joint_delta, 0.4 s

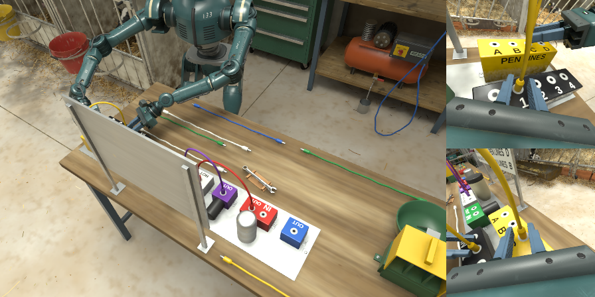R joints 72 48 -76 58 -45 36 -65, 703 -292 942, 69 60 -41, 66 -75 1, 27. L joints 76 1 -95 62 -143 18 46, 628 -179 906, 60 -69 -41, -76 -65 0, 27. Torso joints 355. Base. Camera 1458 495 1889, -62 -19 -76, -23 97 -6

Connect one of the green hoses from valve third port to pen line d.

R495558502563501499513500 L484561532603457551516500 B500500500
